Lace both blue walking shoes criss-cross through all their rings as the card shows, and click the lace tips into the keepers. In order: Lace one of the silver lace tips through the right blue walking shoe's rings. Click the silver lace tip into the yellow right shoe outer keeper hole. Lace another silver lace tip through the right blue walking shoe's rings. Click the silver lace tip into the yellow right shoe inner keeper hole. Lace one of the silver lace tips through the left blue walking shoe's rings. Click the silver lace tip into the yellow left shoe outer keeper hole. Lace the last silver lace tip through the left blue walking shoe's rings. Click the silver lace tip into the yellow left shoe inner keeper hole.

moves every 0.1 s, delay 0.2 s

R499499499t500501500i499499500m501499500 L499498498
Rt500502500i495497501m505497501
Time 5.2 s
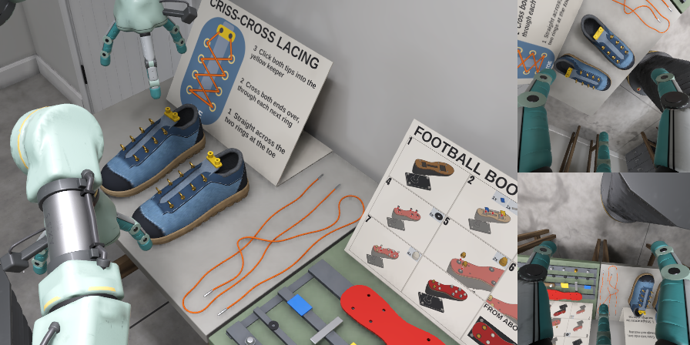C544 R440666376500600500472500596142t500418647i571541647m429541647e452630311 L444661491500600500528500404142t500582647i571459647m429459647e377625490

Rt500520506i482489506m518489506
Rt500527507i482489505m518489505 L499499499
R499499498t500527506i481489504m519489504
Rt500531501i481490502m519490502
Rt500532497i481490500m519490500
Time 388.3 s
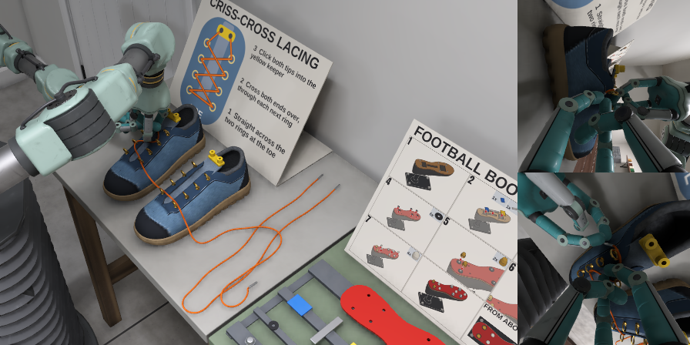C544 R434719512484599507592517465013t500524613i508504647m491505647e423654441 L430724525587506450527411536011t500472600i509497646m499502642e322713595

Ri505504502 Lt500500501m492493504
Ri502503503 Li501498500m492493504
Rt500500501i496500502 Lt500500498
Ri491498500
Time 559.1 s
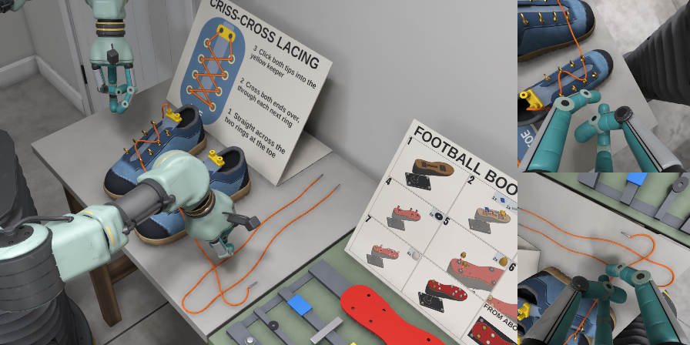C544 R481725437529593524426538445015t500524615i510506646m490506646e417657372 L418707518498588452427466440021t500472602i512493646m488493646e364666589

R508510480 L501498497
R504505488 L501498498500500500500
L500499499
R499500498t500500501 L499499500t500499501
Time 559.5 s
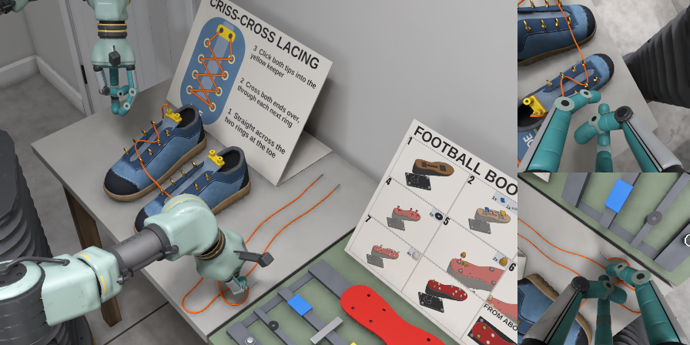C544 R486732426531591528431542441015t500524614i510506646m490506646e414664364 L419706516498588452427466440021t500472600i512493646m488493646e365665587

hold
Lt500499502
hold
Rt500500499 Lt500500501
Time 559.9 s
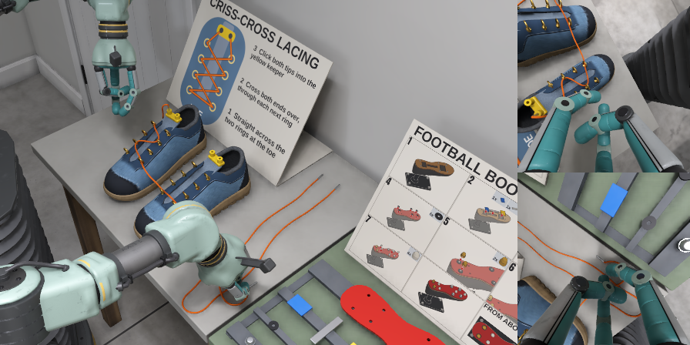C544 R487733424532591528432542440015t500524615i510506646m490506646e414665364 L419706516498588452427466440021t500472601i512493646m488493646e366665587

Lt500501498
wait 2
R499498501t500500501
R499498502 L498499502
R499497503 Lt500500501
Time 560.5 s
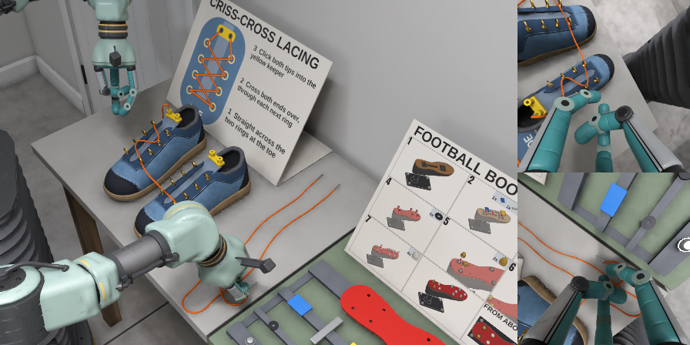C544 R487733424532591528432542440015t500524614i510506646m490506646e414665364 L419706516498588452427466440021t500472600i512493646m488493646e366665587

hold
Rt500500499 Lt500499502
hold
hold
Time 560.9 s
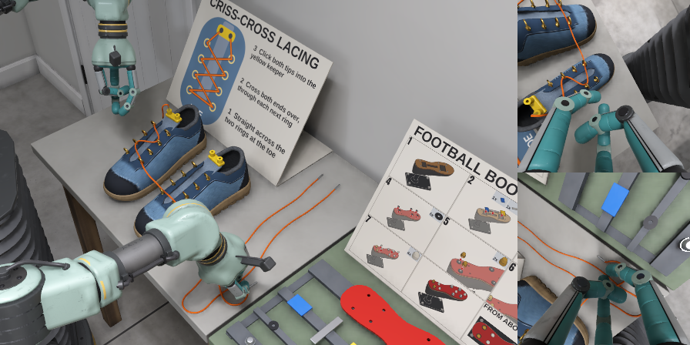C544 R487733425532591528432542440015t500524615i510506646m490506646e414665364 L419706516498588452427466440021t500472601i512493646m488493646e365665587

Lt500500498
R499500501t500500501 Lt500501498
R501504503500502500500
R503509506500504500500
R505514509500506500500
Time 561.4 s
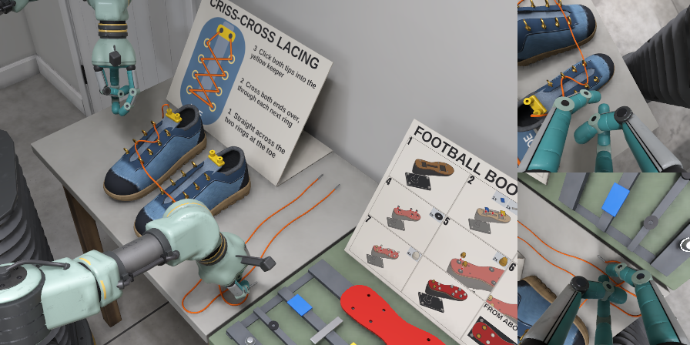C544 R487733425532591528432542440015t500524614i510506646m490506646e414665364 L419706516498588452427466440021t500472601i512493646m488493646e365665587

R506516511500507500500t500500499 Lt500500501
R505515509
R504512506500504500500 Lt500499501
R502509503 Lt500499501
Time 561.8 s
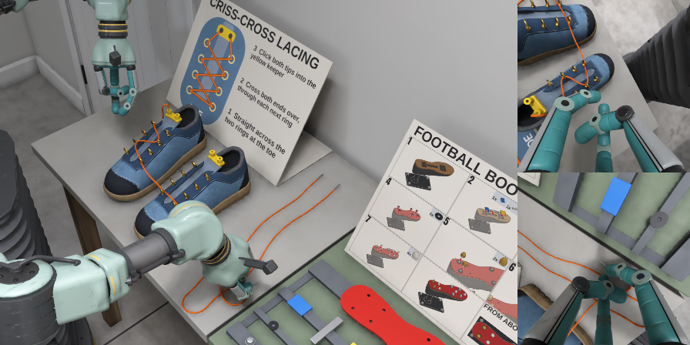C544 R489738427533591526428542445015t500524614i510506646m490506646e417666367 L419706516498588452427466440021t500472601i512493646m488493646e365665587

R501507502t500500501
R500505501 Lt500500498
R499504501 Lt500501498
hold
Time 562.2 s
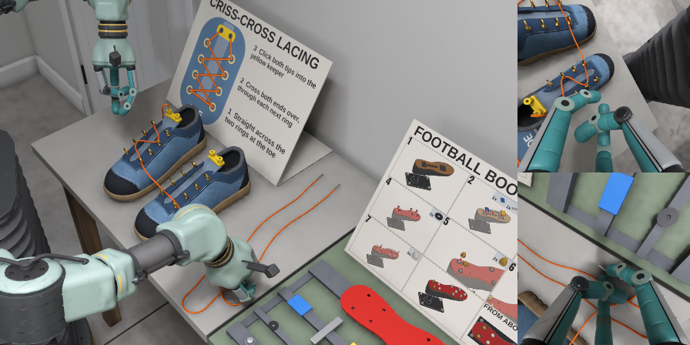C544 R490742428534591525427542447016t500524615i510506646m490506646e418668369 L419706516498588452427466440022t500471602i512493646m488493646e365665587

Rt500500499i501500501m499501501
Ri501501501m498502501
Ri502502502 Lt500500501
Ri503503502m497504502 Lt500499502
Rt500500501i501503503m498503503
Ri489496496m510496496
Rt500500497
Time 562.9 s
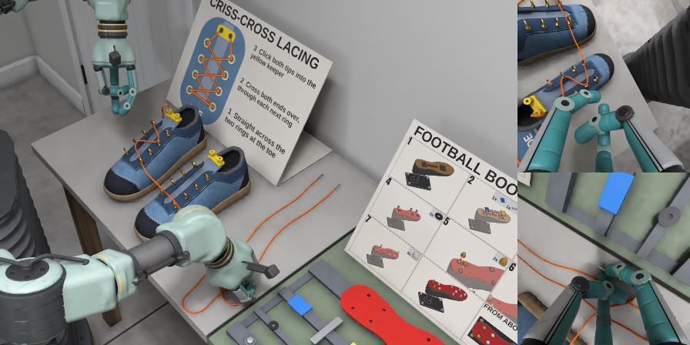C544 R490742429534591525427542447014t500524614i509505646m490505646e419668369 L419706516498588452427466440021t500472601i512493646m488493646e365665587

Ri492497496m508496496 Lt500501498
Ri494499497m507498497
Rm506499497
hold
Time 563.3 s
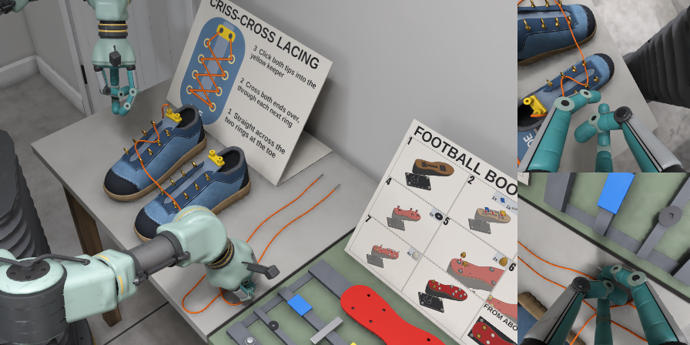C544 R490742429534591525427542447008t500524612i505502645m494502645e419669369 L419706516498588452427466440021t500472601i512493646m488493646e365665587

Rt500500501
Rt500500502 Lt500500501
Rt500500502
Lt500499502
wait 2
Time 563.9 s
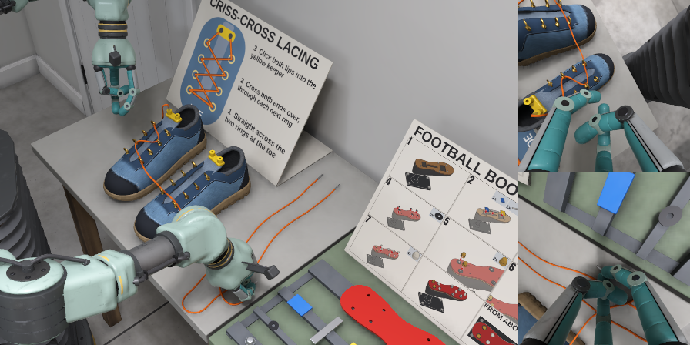C544 R490742429534591525427542447008t500524613i505502645m494502645e419669369 L419706516498588452427466440021t500472601i512493646m488493646e365665587

Lt500500498
Lt500501498
Rt500500498i496499496m505499496
Rt500500499i495499496m508498495
Ri494499495m510497493
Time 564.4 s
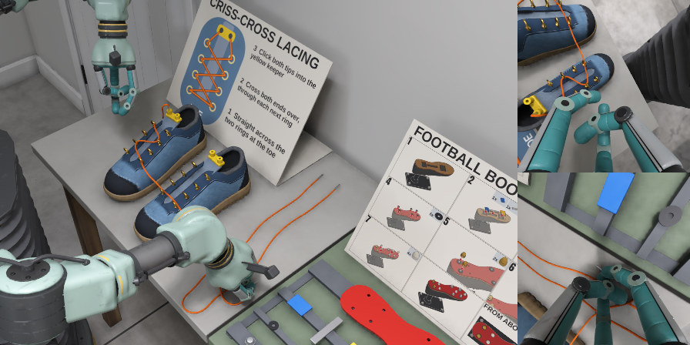C544 R490743429534591525427542447008t500524613i505502645m494502645e419669369 L419706516498588452427466440021t500472600i512493646m488493646e365665587

Rt500500501i491499493m513497491 Lt500500501
Rt500500501i488499492m515497490
Ri484499492m516497490 Lt500499502
hold
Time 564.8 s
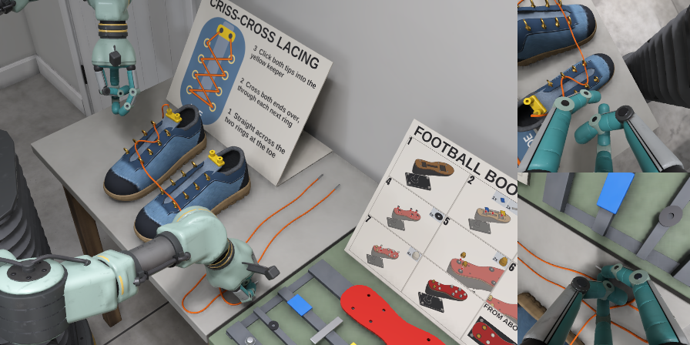C544 R490743429534591525427542447008t500524613i506501643m495501643e419669369 L419706516498588452427466440021t500472601i512493646m488493646e365665587

hold
Lt500500498
hold
hold
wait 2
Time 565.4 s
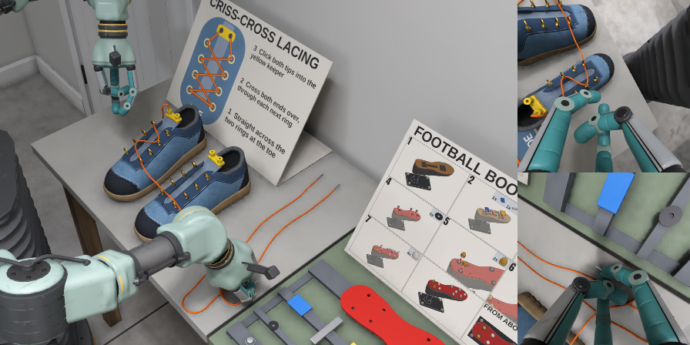C544 R490743429534591525427542447008t500524613i506501644m495501644e419669369 L419706516498588452427466440021t500471601i512493646m488493646e365665587

R499497500 Lt500500501
R499495500 Lt500500502
R499490500500500499500
R498483501
R497472502502500498500
R496460504503499496500 Lt500500498
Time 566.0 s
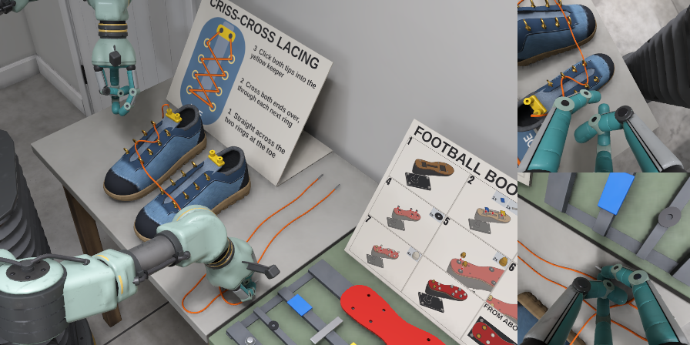C544 R490742429534591525427542447007t500524613i506501644m495501644e418668369 L419706516498588452427466440021t500472602i512493646m488493646e365665587

R495448505504499495500e490479492
R494440506505499494500
R492435507505499493500
R492434508505499493500
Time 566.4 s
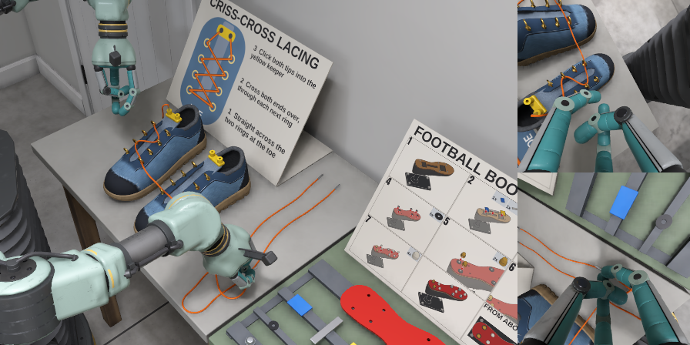C544 R490733429536589527428545447008t500524613i506501644m495501644e416664367 L419706516498588452427466440021t500472601i512493646m488493646e365665587

R491433509505499493500 Lt500500501
R491433510506499493500
R490433511506500493500 Lt500500502
R489434511505500493500e489476501
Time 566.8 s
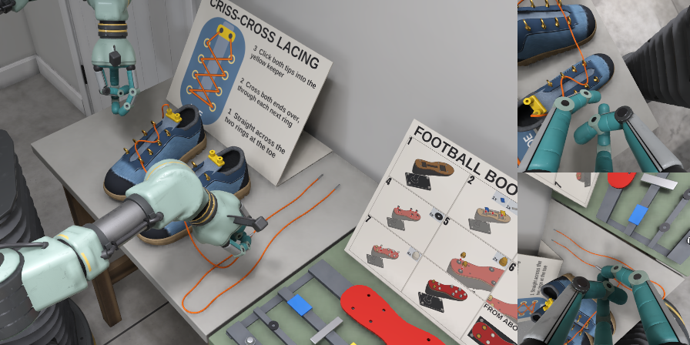C544 R488709432544584533433555450008t500524613i506501644m495501644e411656363 L419706516498588452427466440021t500472601i512493646m488493646e365665587

R489434512505499493500
R488434513505499493500 Lt500500498
R488434513505499494500
R488434513505499494500 Lt500501498
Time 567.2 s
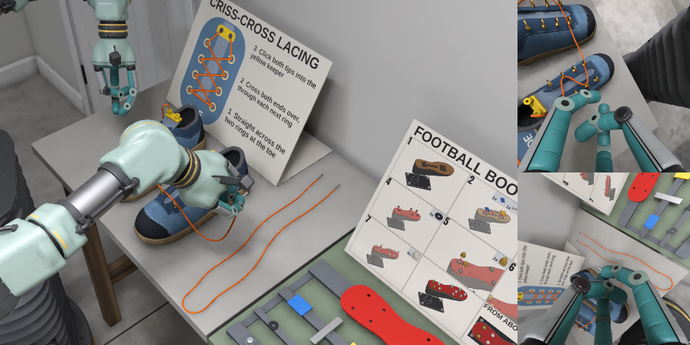C544 R485687436550578538438563453008t500524613i506501644m495501644e407649362 L419706516498588452427466440021t500472603i512493646m488493646e365665587

R489434512505499493500
R489435511505500493500 Lt500500501
R489439510505500493500
R489444509505500494500e492479510
